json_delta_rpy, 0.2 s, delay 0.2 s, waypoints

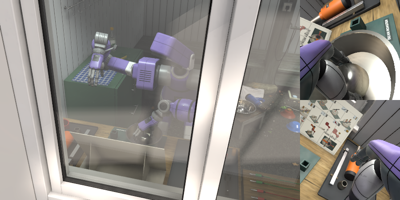R 285 -424 303, 0 0 -100, 100 0 0, 96, tips 15 -12 123, 21 106 124, 4 106 125, -13 107 122. L 394 -128 48, 2 2 -100, -46 89 1, 63, tips 14 -14 124, 21 -92 128, 4 -92 126, -12 -89 122. Base. Camera 1697 146 1087, -84 -16 -51, -22 97 5

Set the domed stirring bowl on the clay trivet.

{"right": {"position": {"x": -0.1, "y": 0.0, "z": 0.1}}, "left": {"position": {"x": -0.1, "y": 0.0, "z": 1.0}, "rotation": {"roll": -0.1, "pitch": 0.6, "yaw": 0.0}, "grip": 0.53, "thumb": {"thumb_x": 0.6, "thumb_y": 0.0, "thumb_z": 0.0}, "index": {"index_x": -0.9, "index_y": 0.0, "index_z": 0.0}, "middle": {"middle_x": -0.9, "middle_y": -0.1, "middle_z": 0.0}, "ring": {"ring_x": 0.0, "ring_y": 0.2, "ring_z": 0.0}}, "base": {"forward": 0.0, "left": 0.4, "turn_left": 0.0}}
